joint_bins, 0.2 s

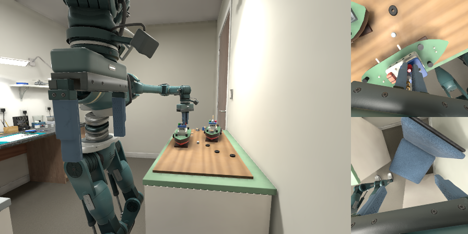R joints 138 15 123 86 31 61 109, 356 -579 264, 0 0 -100, 0 -100 0, 110. L joints 86 53 -89 110 -94 88 12, 434 223 158, 1 0 -100, -71 -70 -1, 11. Torso joints 464. Base. Camera 502 -806 330, -13 98 -13, 99 13 0

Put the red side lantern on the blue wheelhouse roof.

128 128 128 128 128 128 128 255 125 128 126 128 125 125 128 0 128 128 128 128
